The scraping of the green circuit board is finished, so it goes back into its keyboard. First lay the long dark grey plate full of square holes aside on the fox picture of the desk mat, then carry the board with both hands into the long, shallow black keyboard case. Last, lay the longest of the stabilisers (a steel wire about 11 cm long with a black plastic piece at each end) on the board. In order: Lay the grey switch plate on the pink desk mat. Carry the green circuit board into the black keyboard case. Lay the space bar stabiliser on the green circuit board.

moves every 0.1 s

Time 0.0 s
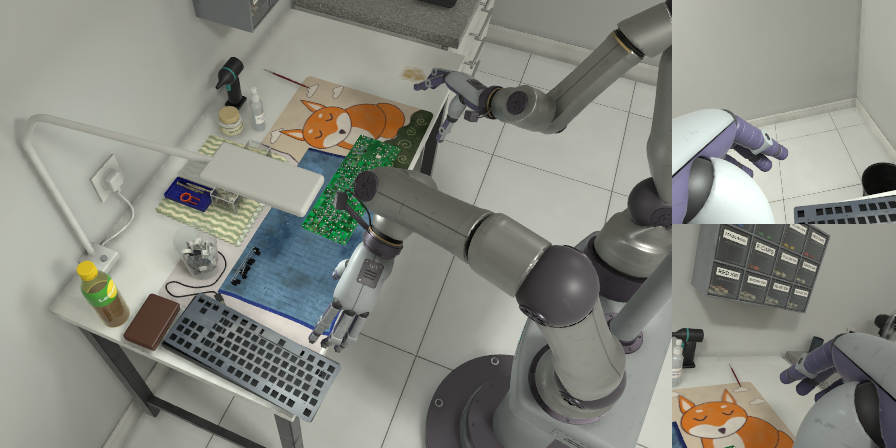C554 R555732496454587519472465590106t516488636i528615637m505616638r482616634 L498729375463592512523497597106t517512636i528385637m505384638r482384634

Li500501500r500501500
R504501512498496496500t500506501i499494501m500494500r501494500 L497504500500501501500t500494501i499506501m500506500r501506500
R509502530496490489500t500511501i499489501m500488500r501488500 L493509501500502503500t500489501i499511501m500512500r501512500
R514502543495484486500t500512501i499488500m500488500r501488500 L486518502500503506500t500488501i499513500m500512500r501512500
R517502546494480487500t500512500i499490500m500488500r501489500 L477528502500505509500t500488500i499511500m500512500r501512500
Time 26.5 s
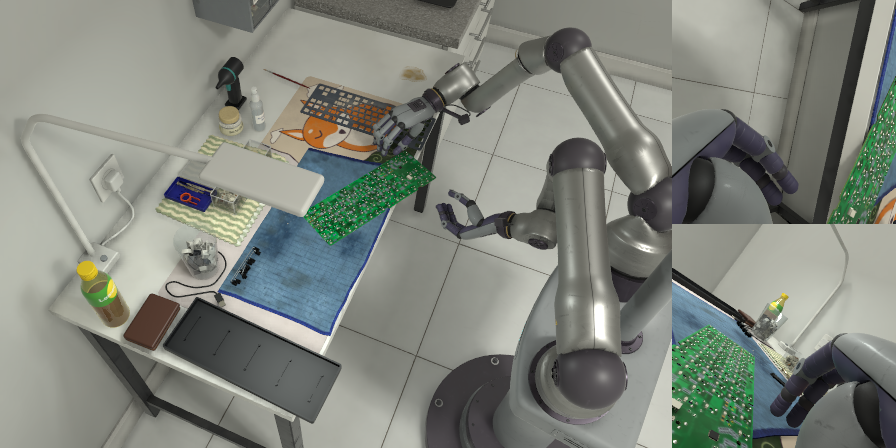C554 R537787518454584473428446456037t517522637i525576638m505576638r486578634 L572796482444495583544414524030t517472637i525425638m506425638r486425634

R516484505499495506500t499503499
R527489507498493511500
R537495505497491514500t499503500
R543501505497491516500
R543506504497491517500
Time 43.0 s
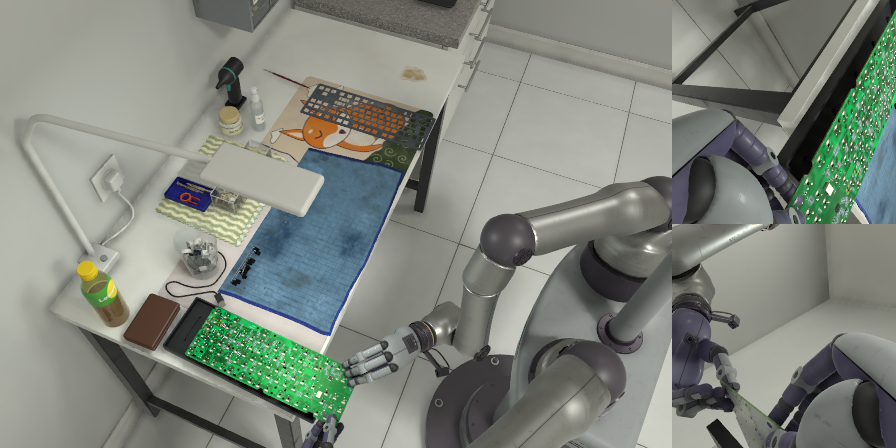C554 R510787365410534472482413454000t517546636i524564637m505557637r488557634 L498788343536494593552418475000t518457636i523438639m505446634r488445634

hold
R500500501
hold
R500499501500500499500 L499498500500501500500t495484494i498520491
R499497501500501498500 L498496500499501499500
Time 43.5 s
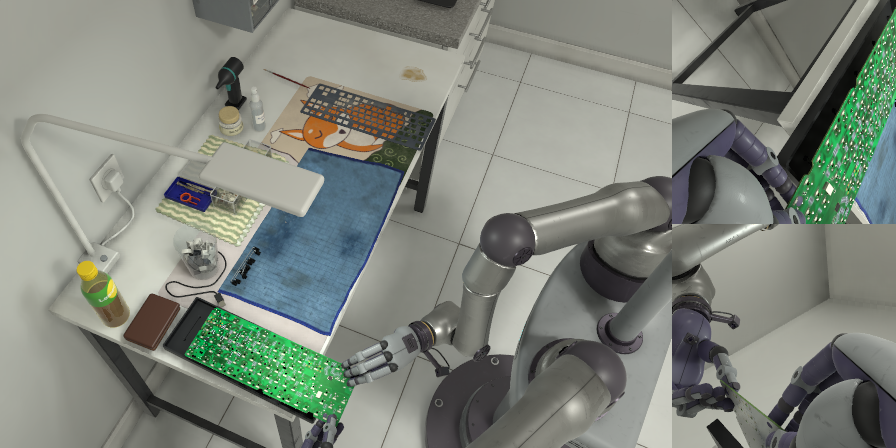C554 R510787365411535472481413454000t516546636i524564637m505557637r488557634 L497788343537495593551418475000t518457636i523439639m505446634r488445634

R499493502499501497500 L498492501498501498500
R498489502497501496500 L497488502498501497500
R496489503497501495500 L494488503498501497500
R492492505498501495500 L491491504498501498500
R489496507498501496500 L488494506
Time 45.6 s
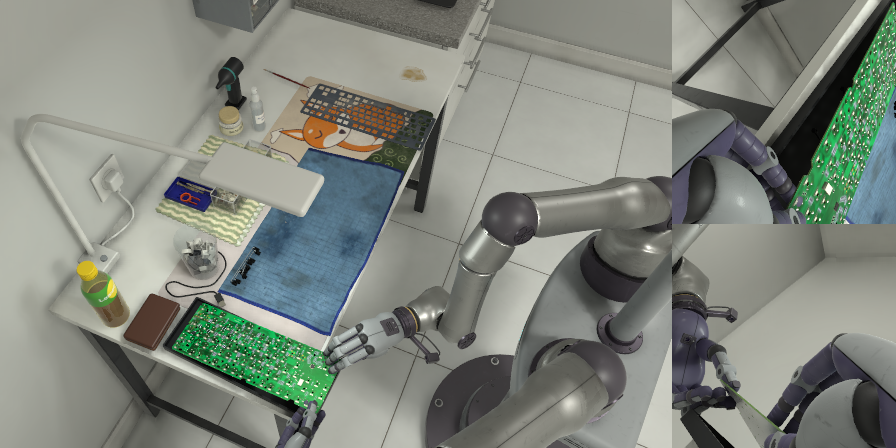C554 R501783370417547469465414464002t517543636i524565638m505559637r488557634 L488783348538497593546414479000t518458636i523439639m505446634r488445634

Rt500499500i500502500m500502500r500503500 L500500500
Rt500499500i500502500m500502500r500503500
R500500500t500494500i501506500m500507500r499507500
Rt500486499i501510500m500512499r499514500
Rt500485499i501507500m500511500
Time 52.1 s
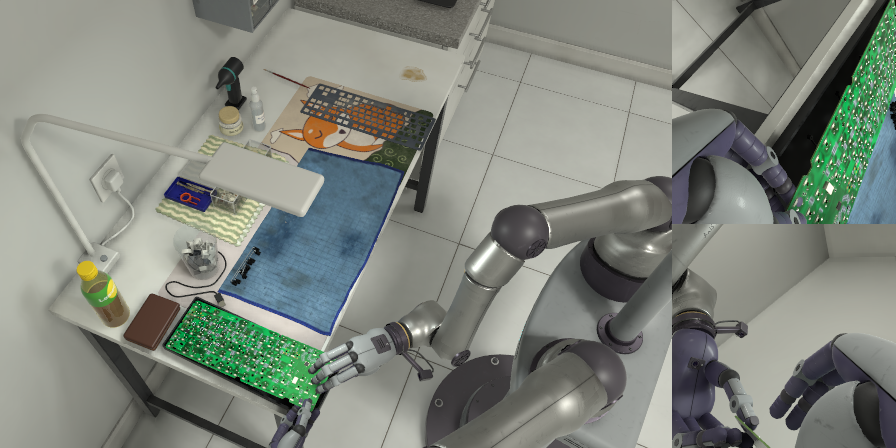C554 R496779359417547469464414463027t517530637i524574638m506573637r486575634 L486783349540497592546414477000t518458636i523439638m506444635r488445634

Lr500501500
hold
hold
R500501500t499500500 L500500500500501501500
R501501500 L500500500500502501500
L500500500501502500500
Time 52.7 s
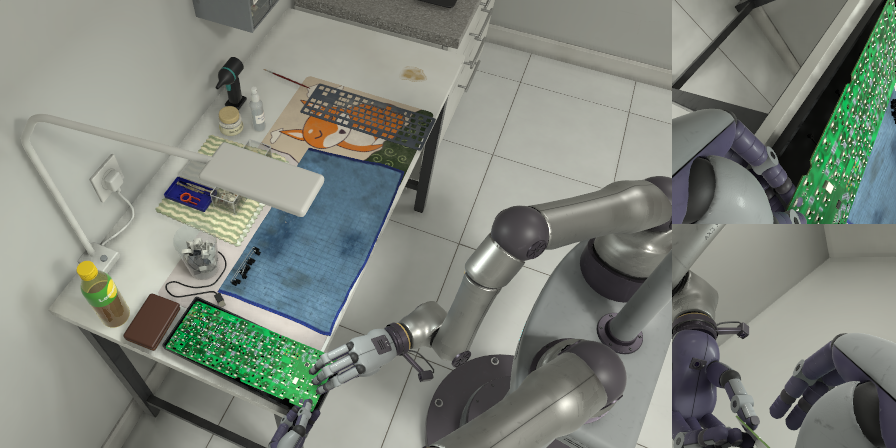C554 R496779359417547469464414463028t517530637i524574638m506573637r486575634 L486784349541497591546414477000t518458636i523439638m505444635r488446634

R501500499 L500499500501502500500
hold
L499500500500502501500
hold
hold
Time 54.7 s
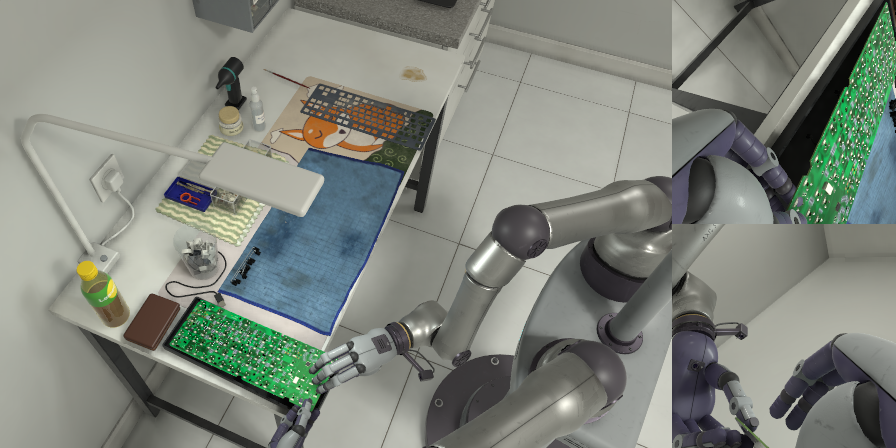C554 R496779359417547469464414463028t517529636i524574638m506573637r486575634 L486783349541497591546414476001t518459637i523439639m506444635r488446634

R499492500 L500493500t496492497i499509496m500498501
R499489500 L500491501501500502500t496493498i499509497
R500490500t500502500 L500492501t496494498i499508497
R500492500 L500493500
R500495500 L500496500t496495498i500506498
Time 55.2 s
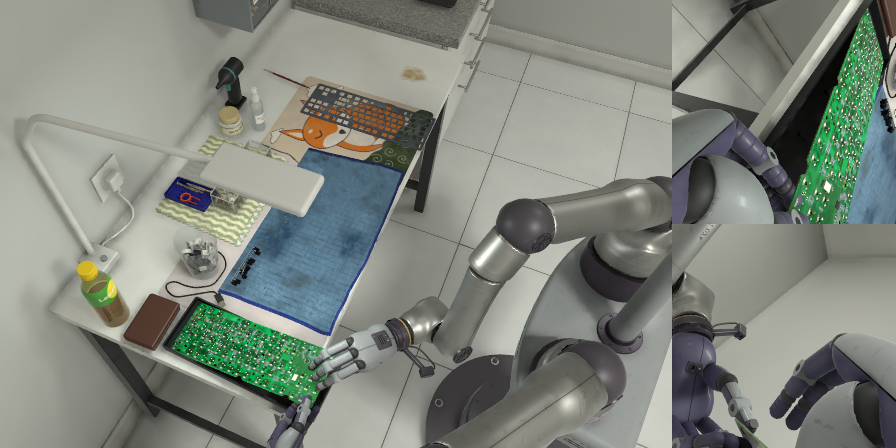C554 R496774359417547469464414463028t517529637i524574638m506573637r486575634 L486779349541497591547415476003t520460637i523438639m505442636r488446634

L500498500t498498499i500502499
R500499500 Lt499500500i500499500r500499500
Lt499501500i500499500m500498500r500498500
Lt499502500i500498500m500497500r500497500
Lt499503500i500498500m500497500r500497500
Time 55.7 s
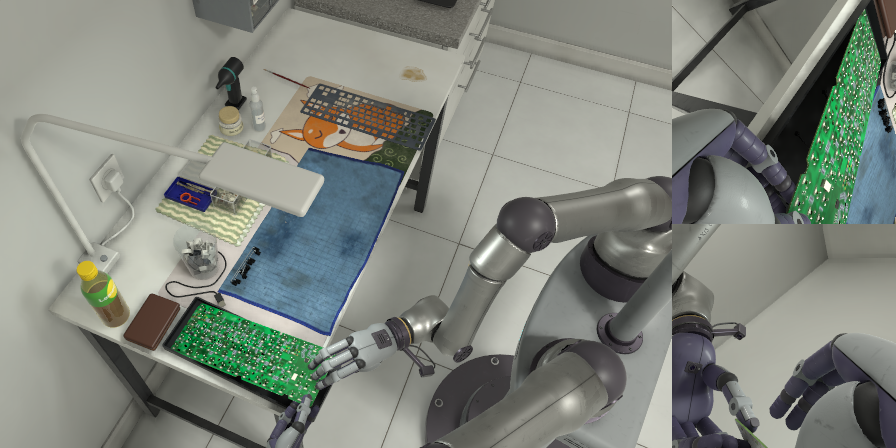C554 R496773359417547469464414463028t517529637i524574638m506573637r486575634 L486779349541497591547415476008t520462637i524436639m505440636r488443634

Rt499501500 Lt498506500i501493500m500494501r499493500
Lt497509500i501490499m500491501r499489500
Lt497507500i501494499m500492501r499492499
Lt498502499i500499499r499491500
Lt499498500m500498500
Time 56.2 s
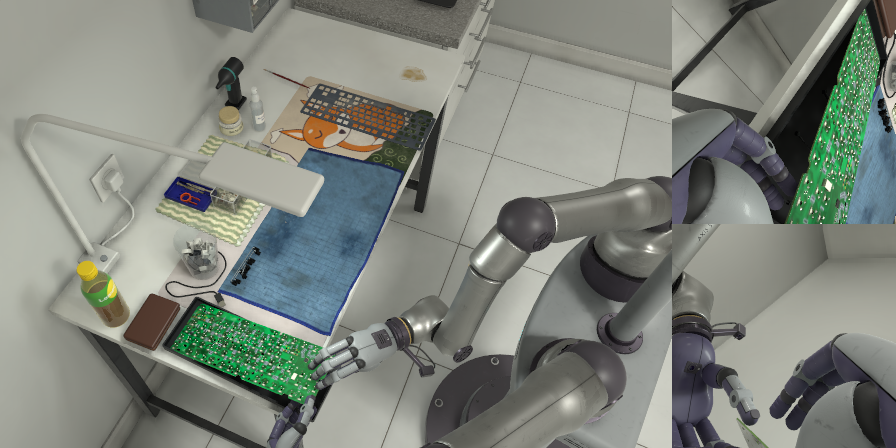C554 R496773359417547469464414463028t516529637i524574638m506573637r486575634 L486779349541496591548416476024t517470637i524428638m506430638r487430634

L500500496
L499500492500500501500
L497500486
Rt500501500 L496499482501500502500
R500501500500500499500 L495496479502500504500
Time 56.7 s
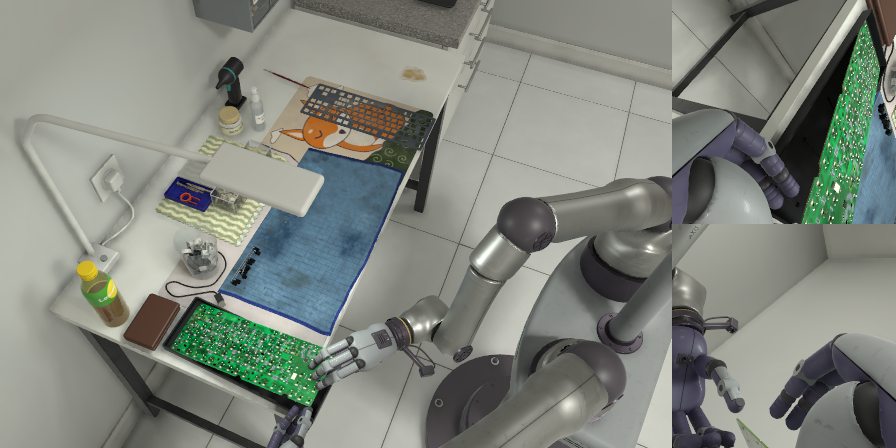C554 R496773359418547469464414463028t516529637i524574638m506573637r486575634 L484779343541497591550417475022t517468637i524429638m505429638r486428634

R500502500499500498500 L495493480503500505500
R499505501498500496500 L496491483503500505500
R498508501497500495500 L497490486503500506500
R498510501497500493500t500499500 L498490491503500506500
R499511500496501492500t500499500 L499491494503500504500
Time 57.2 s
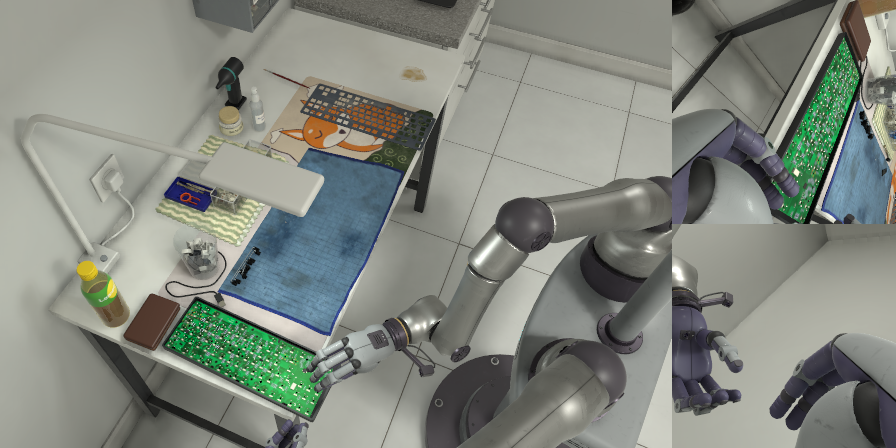C554 R495777359422554467456416467028t516529637i524574638m505573637r486575634 L483774335541496591558424471022t517468637i524429638m506429638r486428634

R499510501496501493500 L499494497502500503500
R499508501497500494500 L500497499
R499505501498500495500 L500499500501500501500
R499503500499500497500
R499502500
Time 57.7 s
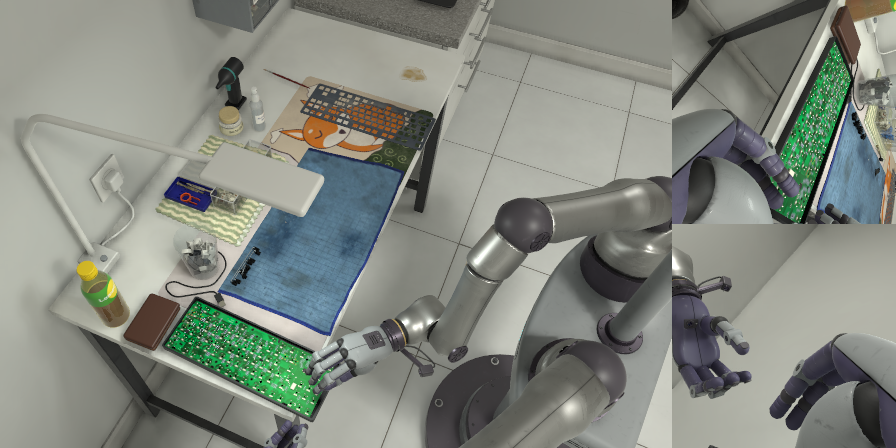C554 R495781359427559465449419471028t516529637i524574638m506573637r486575634 L482772334541496591560426469022t517468637i524429638m506429638r486428634

hold
hold
hold
R505498502 L497499506501498504500
R511495506 L493497514502495508500t500503499i500498500m500497500r500498500
R516492515500501500500 L489495525502492513500t500508499i501493500m500492500r499492500
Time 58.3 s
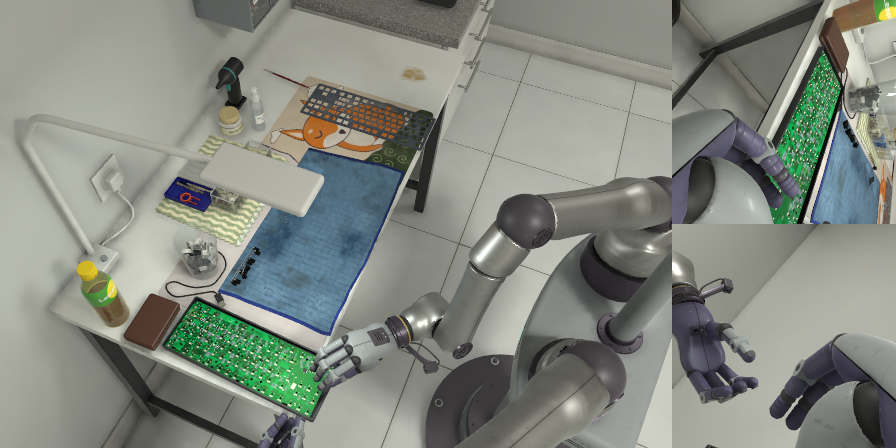C554 R498780361427559465449419471028t516529637i524574638m506573637r486575634 L480772339537497593567432471025t517469637i524427638m505428638r486427634

R519491526500503499500 L485495534502489517500t500502500i500498500m500498500r500498500
R519489539500505499500 L483496540501486517500t500505500i500495500m500495500r500495500
R517489550500506499500t500497500i500503501m500503501r500503500 L483497542500485516500
R515490557499507499500t500492500i501508501m500509501r499508500 L484499545498484516500t500509500i501492500m500491500r499492500
R514491559499507499500t500487500i501513500m500514500r499512500 L484501545497484514500t500502500i500498500m500498500r500498499
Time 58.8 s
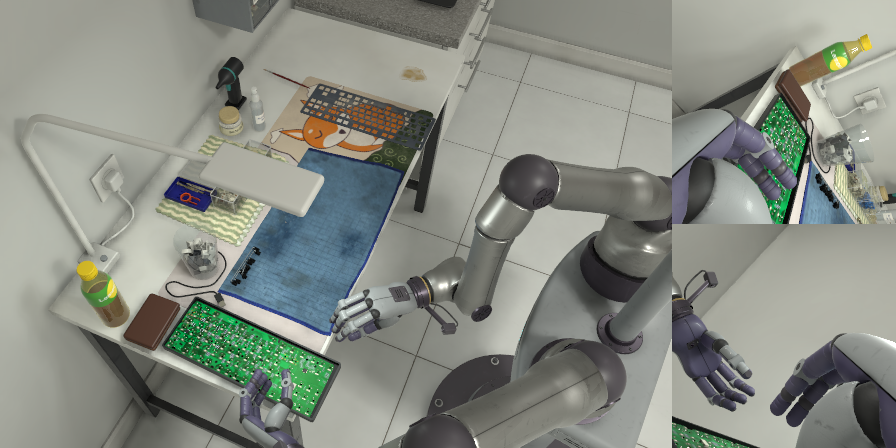C554 R508774386425560472445420478039t516524637i525579639m506580638r486580634 L470770361512505599590457491043t517478637i525419638m506418638r485418634

R513491560500508499500t500484500i502516500m500516500r499514500 L486503544495484512500t500506500i501495500m500495500r500495499
R513490560500508499500r499511499 L488504542493485510500t500510500i501491500m500491500r499491500
R514490560500508499500 L490504540492486508500t500515500i501485500m500485500r499485500
R514491559500508498500 L491504538491487507500t500517500i502483500m500483500r499483500
R513491558500507499500r500501500 L492504537490488507500t500518500i502483500m500483500r499484500
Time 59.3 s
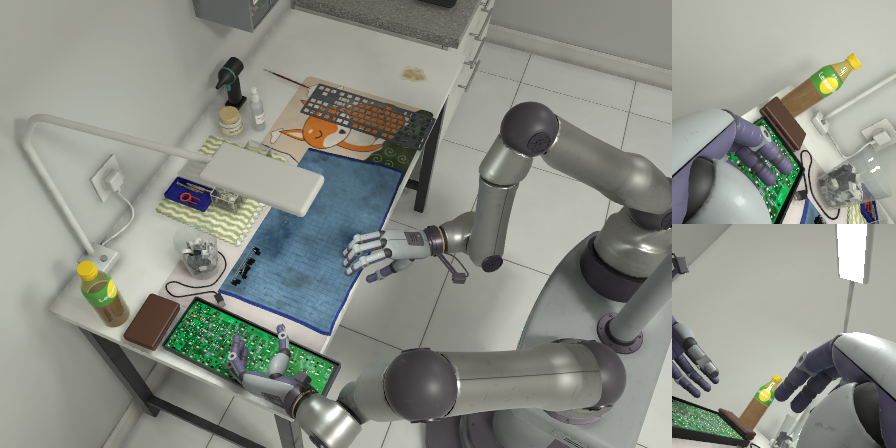C554 R515769419423561483440421486066t516510637i526593638m506593638r484593633 L463773382485518597594474520079t517496637i527401638m505401638r484400634

R513490559500507499500 L492504538489487507500t500517500i502483500m500483500r499487500
R513491558500508499500 L492503537489487506500t500514499i501490500m500486500r499487500
R514491558500508499500 L493503538488486506500i501493499m500492500
R514490558500508499500 L494503538488485505500
R514490559500508499500 L495504539487485505500r500498500
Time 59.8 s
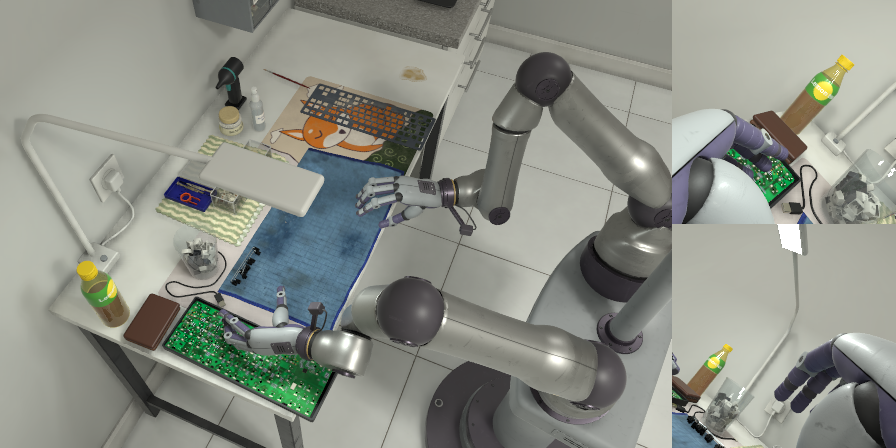C554 R523763451422562495438422495067t516510637i526593638m505593638r484594634 L459776401459535584588491547106t517512636i528385637m506385638r482385634

R513490558500507499500 L495504538487484504500
R513491558499507498500 L496503540486483504500
R513491553499507499500 L496502541486483504500
R512492549500507499500 L496503544485482503500
R508494536500505499500 L496503544486483501500
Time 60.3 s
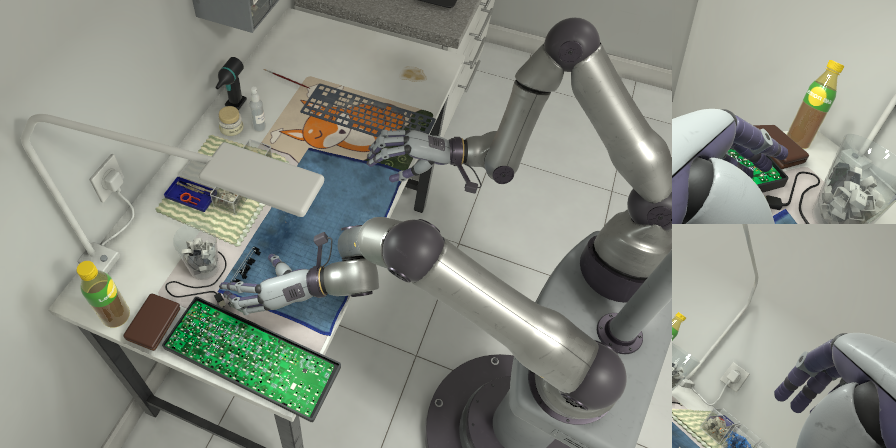C554 R530759480423564504436423503067t516510637i526593638m505593638r484594634 L456778422434551556569512571106t517513636i528385637m506384638r482384634

R505496523500503500500 L497503542487485500500
R503498511 L498502532490488499500
L500502521494492498500
L500501510
hold
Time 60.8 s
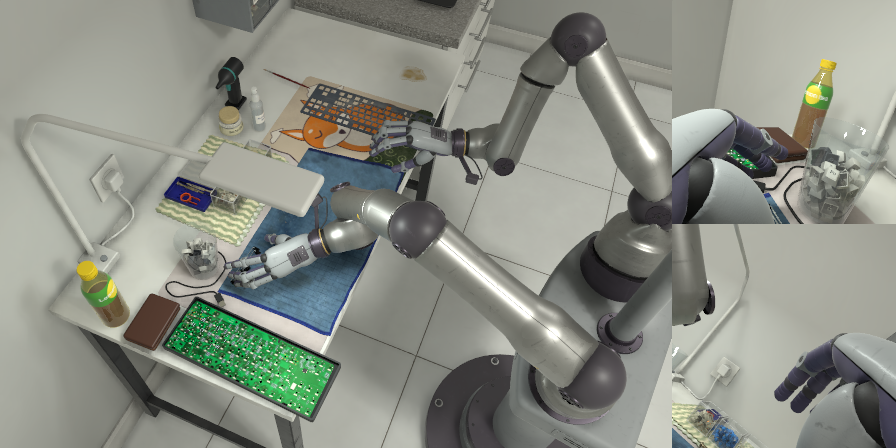C554 R531758484423564505436423504067t516510637i526593638m505593638r484594634 L455779434428558538558520579106t517513636i528385637m505384638r482384634

hold
hold
L496504501
L491509503
L488514505
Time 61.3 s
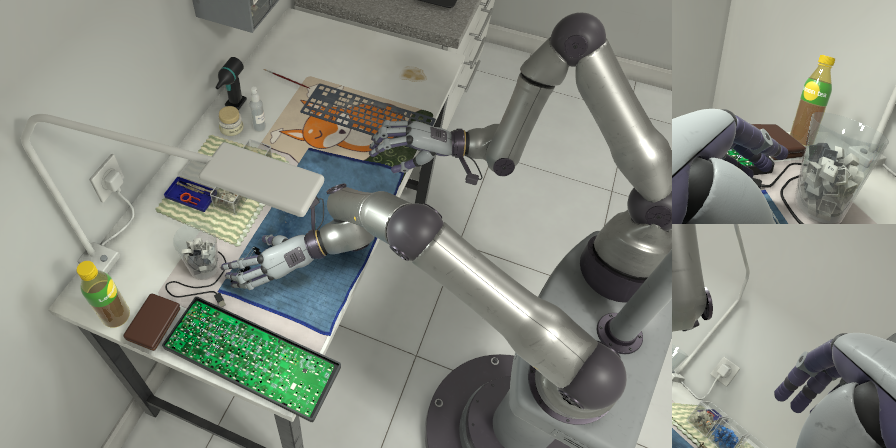C554 R531758484423564505436423504067t516510637i526593638m506593638r484594634 L452782434428558538558520579106t517513636i528385637m505384638r482384634

L487516505
L491515504
L496512502
L498510501
L499507500
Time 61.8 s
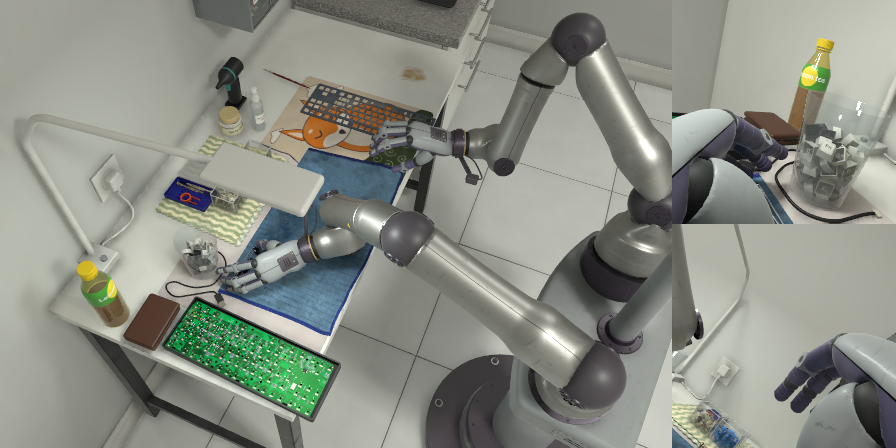C554 R531758484423564505436423504067t516510637i526593638m506593638r484594634 L449789436428558538558520579106t517513636i528385637m505384638r482384634

L500503500
hold
hold
Lt500490501i499505501m500505500r500506500
Lt500484501i499511501m500511500r501511500
Lt500485501i499513501m500512500r501511500
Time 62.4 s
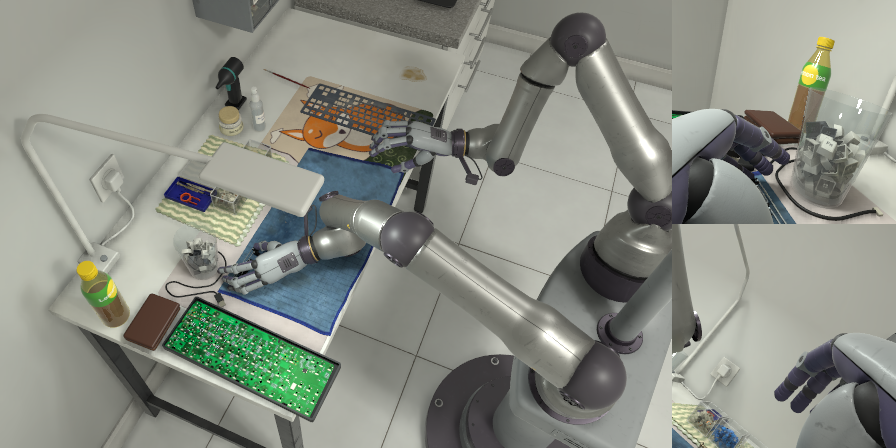C554 R531758484423564505436423504067t516510637i526593638m506593638r484594634 L449789436428557538558520579094t517503636i528393639m506392638r483389634

Lt499500500i499511500m500511500r500499500
Li499510500m500512500
Li499509500m500512500
Lt500496501i500497500m500499500
Lt500491501i500496500m500496500r500501500
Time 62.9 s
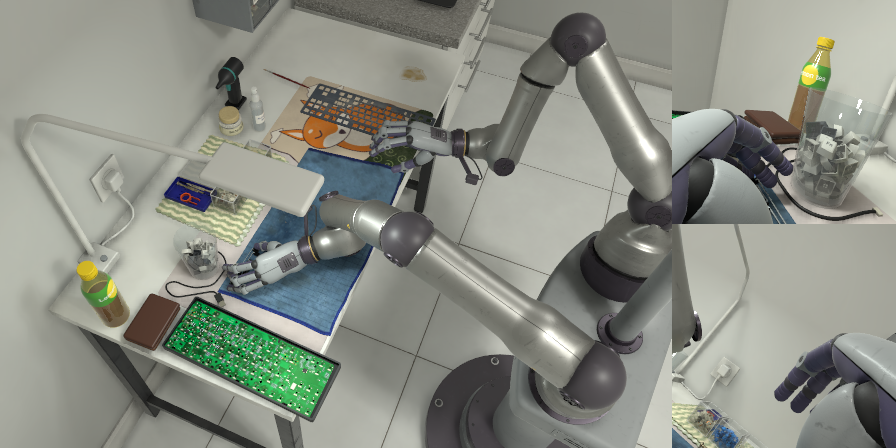C554 R531758484423564505436423504067t516510637i526593638m505593638r484594634 L449789436428557538558520579084t517503637i527403639m506404638r483387634

Lt500488501i500499500m500496500r500502500
Lt500488501i500503500m500500499
Lt500489501i500504500m500502500
Li500503500m500503500
Lt499490500i500503500
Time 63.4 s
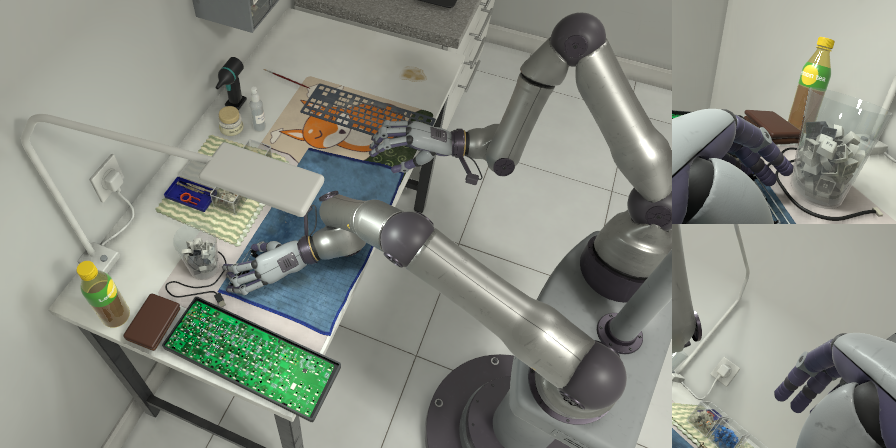C554 R531758484423564505436423504067t516510637i526593638m506593638r484594634 L449789436428557538558520579075t518496638i526406639m505404638r482383632

Lm500502500
Lt499490500i500502500m500502500
hold
L500499500
L500496500
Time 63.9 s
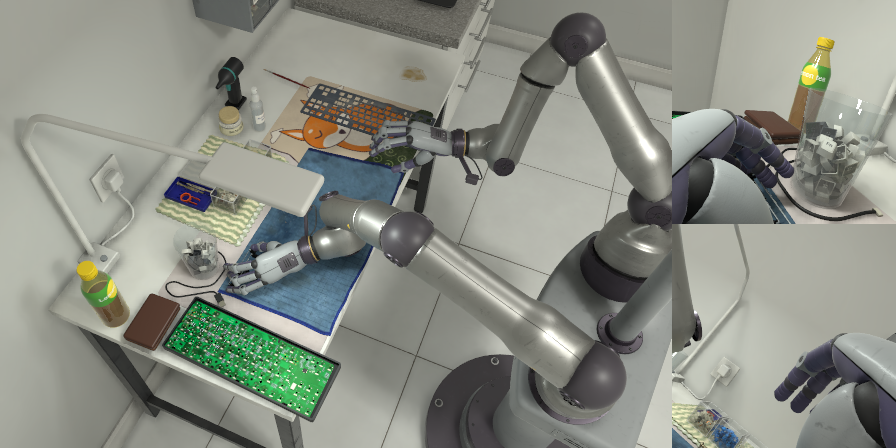C554 R531758484423564505436423504067t516510637i526593638m506593638r484594634 L449789436428557538558520579072t519495638i526408639m506406638r482382632

L500491500
L501486500
L504483499
L507480496
L509481495
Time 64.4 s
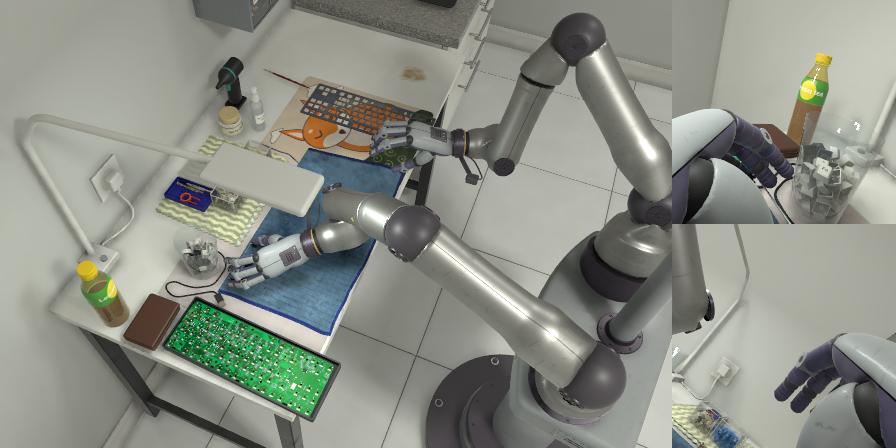C554 R531758484423564505436423504067t516510637i526593638m505593638r484594634 L451780435428557538558520579071t519495638i526408639m506406638r482382632

L508484497
L505491498
hold
hold
hold
L500500493500503500500
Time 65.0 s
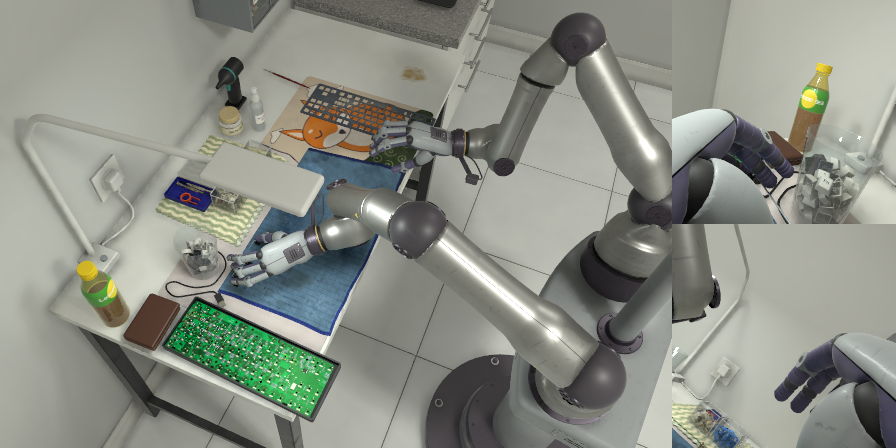C554 R531758484423564505436423504067t516510637i526593638m506593638r484594634 L453777434428557538558520579071t519495638i526408639m505406638r482382632

L500500484500508501500
L500500471500514501500
L501500459500521500500
L501500449500525500500
L502501445500528500500
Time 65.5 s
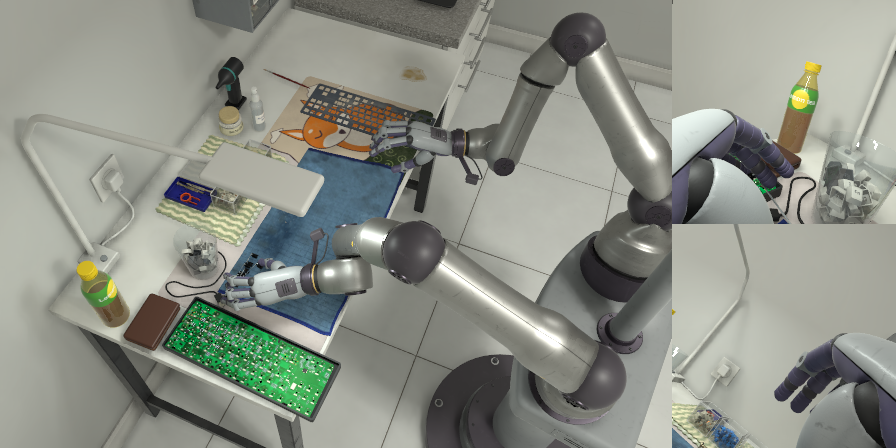C554 R531758484423564505436423504067t516510637i526593638m505593638r484594634 L454777417442557558579521558071t519495638i526408639m506406638r482382632

L502501446500528500500
L502500446500528500500
L502501451500526500500
L501502452500525500500
L500506461500521500500
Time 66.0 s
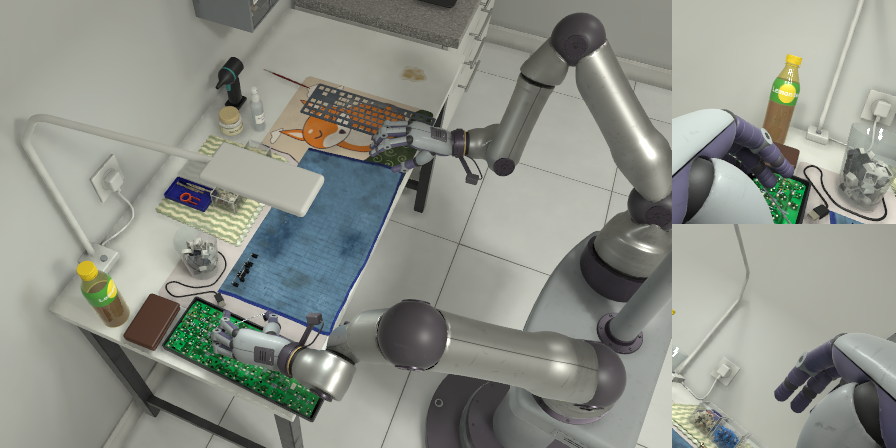C554 R531758484423564505436423504067t516510637i526593638m505593638r484594634 L456778391477558579597521513071t519495638i526408639m506406638r482382632

L499510471501516500500
L499514484501510500500
L499517494500505500500
L499515501
L499512502
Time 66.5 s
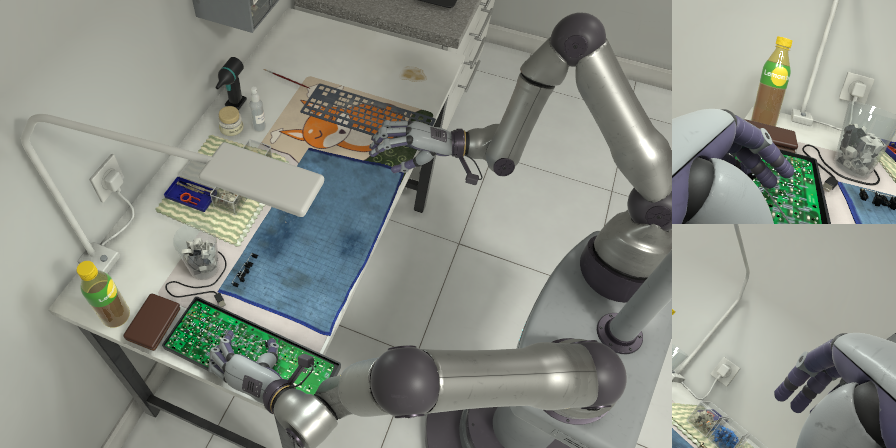C554 R531758484423564505436423504067t516510637i526593638m505593638r484594634 L457785383492558581598520496071t519495638i526408639m505406638r482382632

L499508501
L500506500
Lt498494500i500498500m500498500r501506502
Lt498505501i501489501m500489501r500504502
Lt498514499i502482500m500481500r500503502
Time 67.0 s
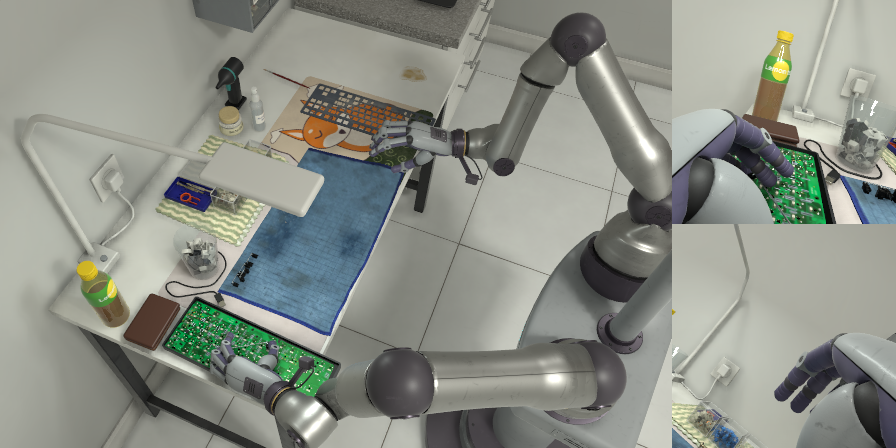C554 R531758484423564505436423504067t516510637i526593638m506593638r484594634 L457788383491557581598520496077t518497638i527404639m506403638r482382632

Lt498516498i502482499m500481500r500502501
Lt499513497i501488498m500489499
Lt498510497
hold
Lt498505498
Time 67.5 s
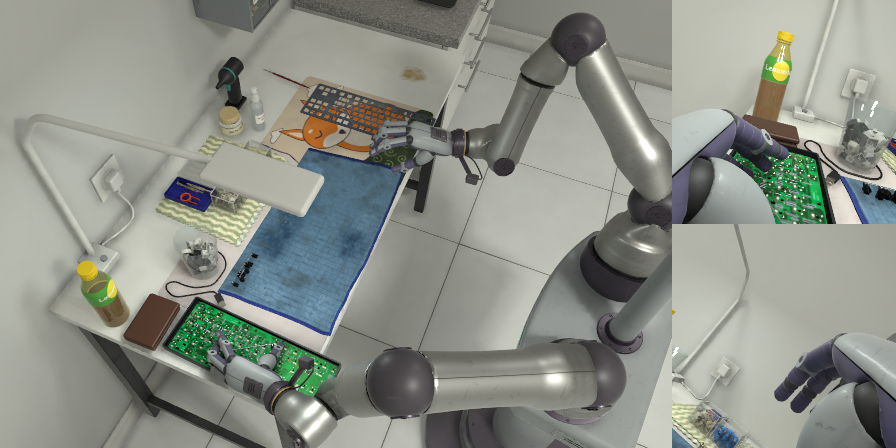C554 R531758484423564505436423504067t516510637i526593638m505593638r484594634 L457787383491557581598520496106t517513635i528385637m505385638r482385634

hold
hold
Lt498502499
L500500500
L499498499t498501499
L498494498t498501500
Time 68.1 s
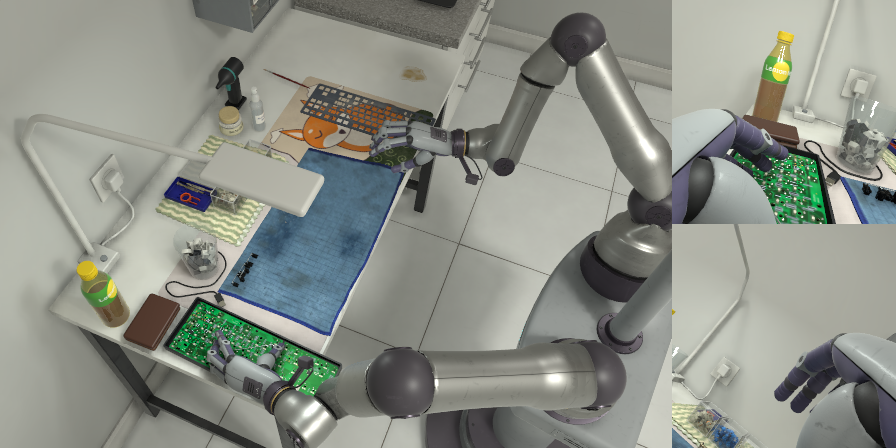C554 R531758484423564505436423504067t516510637i526593638m505593638r484594634 L456787383491557581598520496106t516515634i528385637m506385638r482385634

L498486496t499499500
L499477493t501498501
L504468487t501498501
L509462480t501498501
L514459475
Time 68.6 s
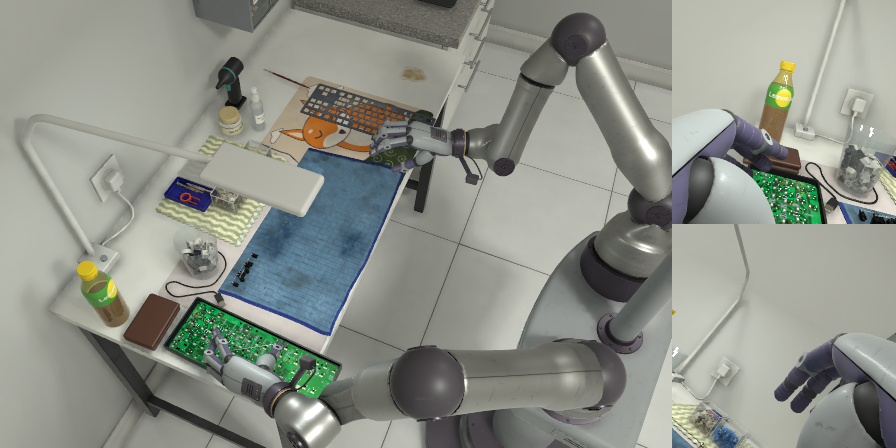C554 R531758484423564505436423504067t516510637i526593638m505593638r484594634 L458771376491558581598521496106t516512636i528385637m505384638r482384634

L518458472
L519458471
L518460473
L514469478
L509480486
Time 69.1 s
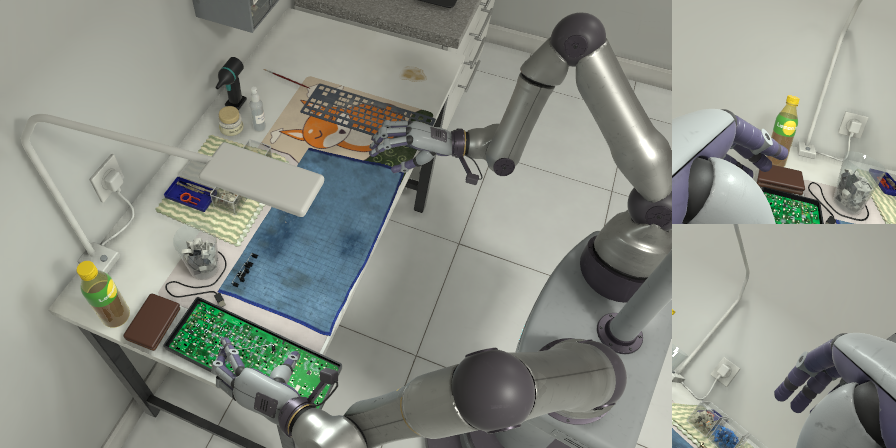C554 R531758484423564505436423504067t516510637i526593638m505593638r484594634 L467752362491558581598521497106t517512636i528385637m506384638r482384633

L504491494
L501497498
hold
L500500500
hold
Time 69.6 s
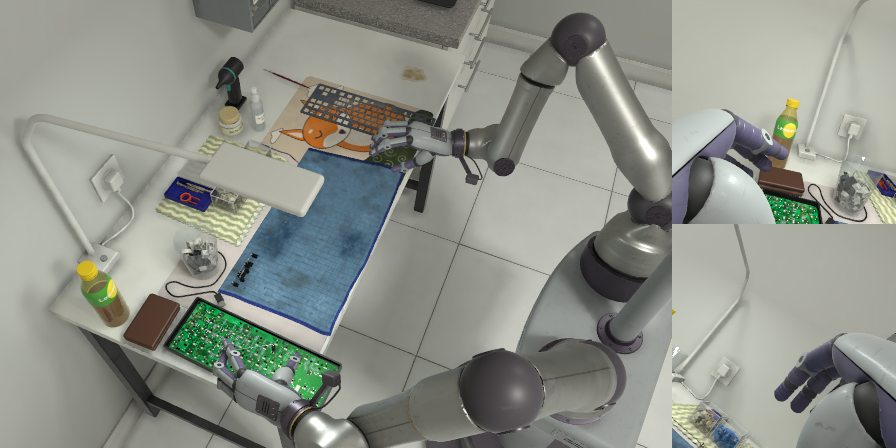C554 R531758484423564505436423504067t516510637i526593638m506593638r484594634 L468750361491557581598520496106t517512636i528385637m506384638r482384633

hold
hold
hold
hold
hold
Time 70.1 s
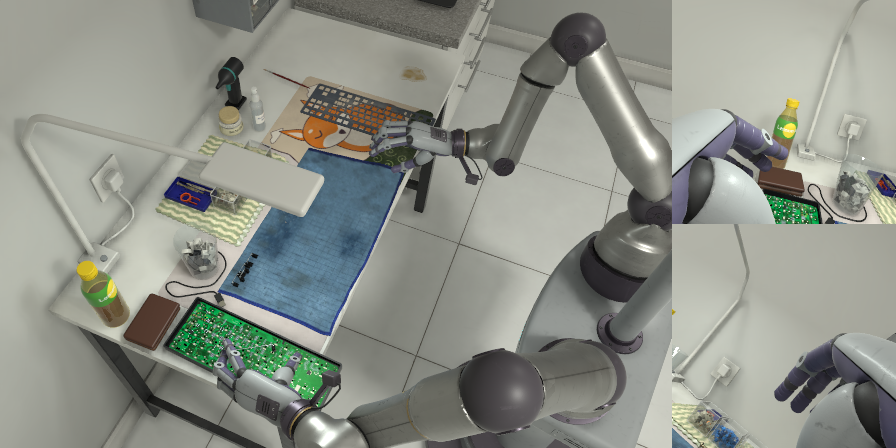C554 R531758484423564505436423504067t516510637i526593638m506593638r484594634 L468750361491557581598521496106t517512636i528385637m506384638r482384633

done
